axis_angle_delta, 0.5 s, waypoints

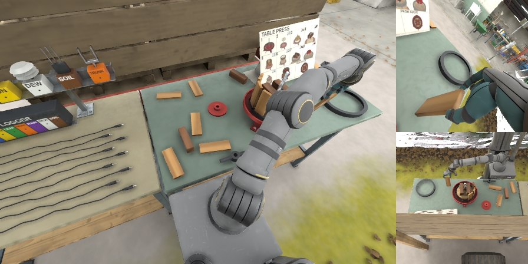R 298 -583 173, 5 1 -100, 7 -100 -1, 29, tips 12 10 104, 12 66 105, 5 38 54. Base. Camera 7 132 639, 54 -20 -82, -34 -94 0

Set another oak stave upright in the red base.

position: 1.5 5.1 5.9; rotation: 0.04 0.34 0.94 22.7; gripper: 1.4; thumb: 0.1 1.3 -0.1; index: 0.2 -1.2 -0.2; middle: 0.0 0.0 -0.1
base: 0.0 0.0 0.0
